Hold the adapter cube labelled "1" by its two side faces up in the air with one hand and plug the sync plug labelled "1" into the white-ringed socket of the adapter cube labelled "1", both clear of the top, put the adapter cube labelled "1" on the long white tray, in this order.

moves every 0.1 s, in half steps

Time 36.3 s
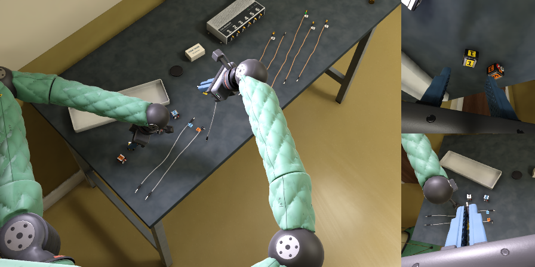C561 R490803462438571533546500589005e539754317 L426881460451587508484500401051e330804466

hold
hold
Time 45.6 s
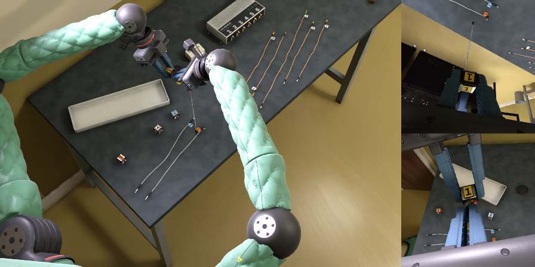C561 R469803473437570534547500588005e528754328 L465805477544586476547501588024e323795463

hold
hold
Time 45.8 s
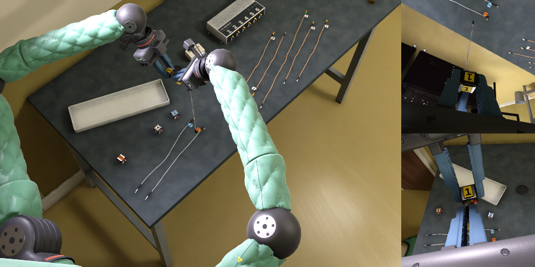C561 R469803473437570534547500588005e528754328 L465805477544586476547501588024e323795463

hold
hold
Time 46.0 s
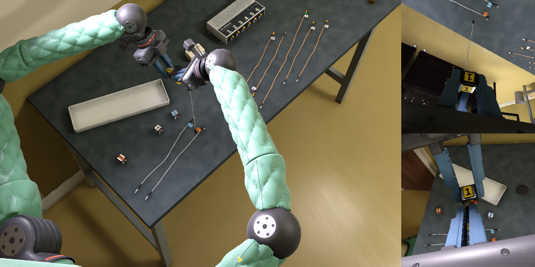C561 R469803473437570534547500588005e528754328 L465805477544586476547501588024e323795463

hold
hold
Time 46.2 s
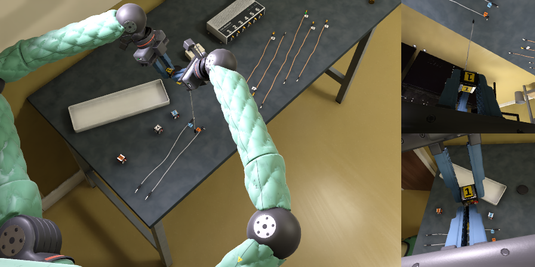C561 R469803473437570534547500588005e528754328 L465805477544586476547501588024e323795463

hold
hold
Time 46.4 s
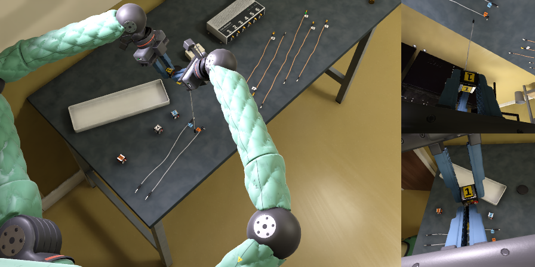C561 R469803473437570534547500588005e528754328 L465805477544586476547501588024e323795463

hold
hold
